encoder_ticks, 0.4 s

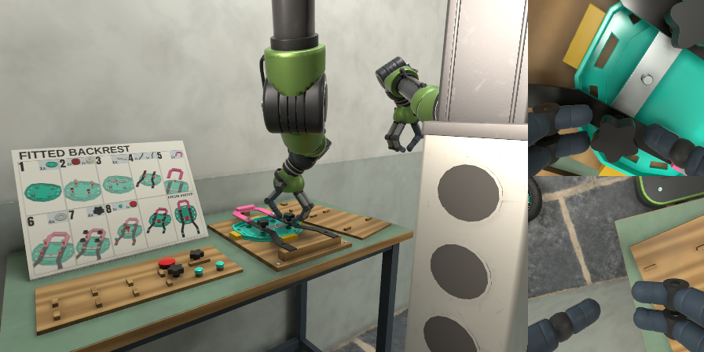R joints 29 -15 128 -37 -95 -120, 307 -426 231, 0 0 -100, 15 99 0, 23, tips 0 -20 129, 12 20 131, -12 20 131. L joints -48 11 68 -40 -72 -96, 436 -80 43, -1 -1 -100, 90 43 -1, 38, tips 0 29 129, 12 -26 130, -12 -26 130. Torso joints 805. Base. Camera -286 511 355, 80 -56 -19, -57 -82 0
2383,1880,3504,1624,967,679,23,0,-20,129,12,20,131,-12,20,131,1498,2178,2823,1591,1233,961,38,0,29,129,12,-26,130,-12,-26,130,805,0,0,2048

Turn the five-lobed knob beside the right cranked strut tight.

2383,1880,3505,1624,967,679,23,0,-20,129,12,19,131,-12,19,131,1520,2337,2590,1727,890,1537,37,0,28,129,12,-26,130,-12,-27,130,805,0,0,2048
